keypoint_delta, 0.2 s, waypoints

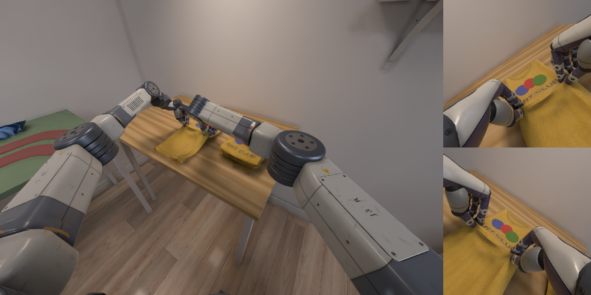R -78 398 587, -16 98 14, 38 -7 92, 1, tips 17 40 125, 22 54 127, 5 58 125, -12 49 121, -28 51 109. L -186 398 667, 18 98 -5, -65 8 -76, 1, tips 16 -37 125, 22 -52 126, 6 -53 126, -13 -47 122, -28 -49 109. Base. Head 9 40. Camera 454, 0 64 77, 100 0 0

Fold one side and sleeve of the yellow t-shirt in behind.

R499490499504499507500499498t503538479i496474488m500491497r500500501l500500500 L499490499505499506499499499t504462479i497524488m499511494r500500500l500500500 B500500500
